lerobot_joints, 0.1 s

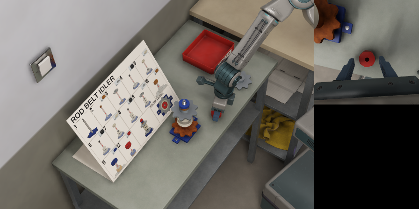R joints -8 49 59 109 -60 51 -116, 395 384 32, 10 6 -99, 54 -84 0, 58. Torso joints 453. Camera -399 1219 1621, 49 -35 -80, -64 -76 -6
{"j1.pos": -7.6, "j2.pos": 48.6, "j3.pos": 58.6, "j4.pos": 109.0, "j5.pos": -60.1, "j6.pos": 50.9, "j7.pos": -116.3, "grip.pos": 53, "t1.pos": 452.9}

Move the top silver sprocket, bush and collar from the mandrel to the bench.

{"j1.pos": -9.9, "j2.pos": 42.0, "j3.pos": 56.2, "j4.pos": 114.1, "j5.pos": -66.7, "j6.pos": 44.7, "j7.pos": -104.1, "grip.pos": 53, "t1.pos": 452.9}
